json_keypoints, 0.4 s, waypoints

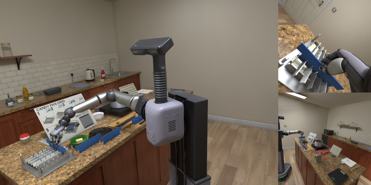R 575 -382 93, 16 1 -99, 87 46 15, 0, tips 12 35 104, 19 44 105, 4 45 105, -8 36 47. Base. Camera 508 793 657, -38 -89 -26, -91 41 -8
{"arm": {"points": [556.2, -383.3, 211.9, 566.2, -386.2, 91.9, 583.7, -376.9, 94.8], "thumb": [11.9, 34.7, 103.8], "index": [19.0, 43.8, 105.1], "middle": [4.2, 44.5, 104.6], "ring": [-8.2, 35.9, 46.6]}, "base": [0.0, 0.0, 0.000]}

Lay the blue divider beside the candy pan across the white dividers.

{"arm": {"points": [555.8, -382.3, 202.2, 566.2, -385.9, 82.3, 583.6, -376.6, 85.2], "thumb": [17.2, 63.7, 87.8], "index": [15.7, 27.6, 96.8], "middle": [4.3, 29.6, 95.2], "ring": [-8.2, 35.9, 46.5]}, "base": [-0.1, 0.0, -0.001]}
